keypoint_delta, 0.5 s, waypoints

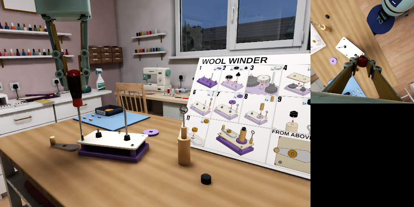R -221 52 547, 0 100 0, -98 0 -22, 31. Base. Camera 270, -1 22 98, 100 4 0

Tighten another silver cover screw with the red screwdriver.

R499502499472500489530500513 B500500500
